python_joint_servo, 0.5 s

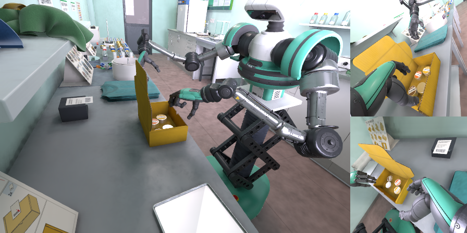R joints 56 35 -14 73 84 -102 23, 542 -222 972, -54 63 -57, 84 35 -41, 62, tips 15 8 124, 21 85 126, 4 85 125, -13 86 122, -27 88 109. L joints 25 39 -23 124 55 -58 -8, 485 73 908, 25 -27 -93, -61 71 -37, 73, tips 15 -2 124, 24 -90 126, 7 -91 126, -10 -41 65, -22 -39 59. Torso joints 224. Base. Camera 733 662 1244, -31 -81 -50, -95 32 7
right.servo_j([0.970, 0.607, -0.245, 1.274, 1.471, -1.782, 0.393])
right.gripper.move(0.062)
right.move_thumb(0.015, 0.008, 0.124)
right.move_index(0.021, 0.085, 0.126)
right.move_middle(0.004, 0.085, 0.125)
right.move_ring(-0.013, 0.086, 0.122)
right.move_little(-0.027, 0.088, 0.109)
left.servo_j([0.440, 0.682, -0.402, 2.165, 0.954, -1.010, -0.133])
left.gripper.move(0.073)
left.move_thumb(0.015, -0.002, 0.124)
left.move_index(0.024, -0.090, 0.126)
left.move_middle(0.007, -0.091, 0.126)
left.move_ring(-0.010, -0.041, 0.065)
left.move_little(-0.022, -0.039, 0.059)
torso.move(0.224)
base.move(0.000, 0.000, 0.000)

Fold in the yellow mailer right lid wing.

right.servo_j([1.004, 0.576, -0.239, 1.186, 1.493, -1.804, 0.540])
right.move_thumb(0.015, 0.009, 0.125)
right.move_middle(0.005, 0.086, 0.125)
left.servo_j([0.246, 0.593, -0.468, 2.159, 0.764, -0.732, -0.171])
left.move_thumb(0.015, -0.003, 0.124)
left.move_ring(-0.010, -0.040, 0.066)
left.move_little(-0.021, -0.039, 0.059)
